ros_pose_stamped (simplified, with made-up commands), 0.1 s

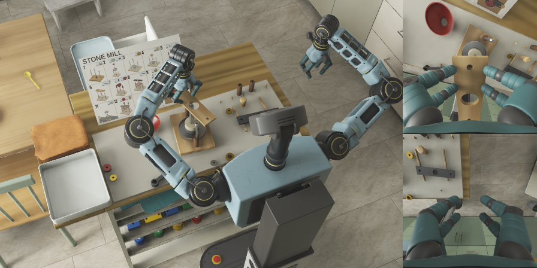R 403 -361 299, 0 0 -100, 0 -100 0, 36, tips 19 -26 131, 19 26 131, -19 26 131, -19 -26 131. L 498 132 259, 0 0 -100, 31 -95 0, 40, tips 19 28 115, 19 -28 115, -19 -28 116, -19 28 115. Base. Camera -531 489 1649, 51 -21 -83, -38 -93 1
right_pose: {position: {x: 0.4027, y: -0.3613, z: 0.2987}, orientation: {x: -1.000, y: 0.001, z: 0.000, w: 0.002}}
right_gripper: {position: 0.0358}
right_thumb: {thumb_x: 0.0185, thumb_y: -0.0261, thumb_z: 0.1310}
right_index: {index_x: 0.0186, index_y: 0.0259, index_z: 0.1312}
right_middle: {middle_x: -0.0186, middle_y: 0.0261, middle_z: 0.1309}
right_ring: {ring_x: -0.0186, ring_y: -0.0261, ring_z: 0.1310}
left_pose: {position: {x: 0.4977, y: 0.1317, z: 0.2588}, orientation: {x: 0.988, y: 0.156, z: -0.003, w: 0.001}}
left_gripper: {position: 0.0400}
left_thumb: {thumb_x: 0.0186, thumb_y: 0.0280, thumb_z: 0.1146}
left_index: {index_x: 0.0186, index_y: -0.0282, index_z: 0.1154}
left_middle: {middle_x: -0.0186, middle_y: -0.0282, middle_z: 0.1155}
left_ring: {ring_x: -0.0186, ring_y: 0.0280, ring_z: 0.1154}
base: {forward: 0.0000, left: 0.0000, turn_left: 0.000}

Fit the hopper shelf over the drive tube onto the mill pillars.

right_pose: {position: {x: 0.4028, y: -0.3613, z: 0.2987}, orientation: {x: -1.000, y: 0.001, z: 0.000, w: 0.003}}
right_middle: {middle_x: -0.0186, middle_y: 0.0262, middle_z: 0.1309}
left_pose: {position: {x: 0.5130, y: 0.1162, z: 0.2498}, orientation: {x: 0.999, y: 0.049, z: -0.004, w: 0.005}}
left_gripper: {position: 0.0251}
left_thumb: {thumb_x: 0.0186, thumb_y: 0.0161, thumb_z: 0.1088}
left_index: {index_x: 0.0186, index_y: -0.0091, index_z: 0.1054}
left_middle: {middle_x: -0.0186, middle_y: -0.0091, middle_z: 0.1046}
left_ring: {ring_x: -0.0186, ring_y: 0.0091, ring_z: 0.1055}
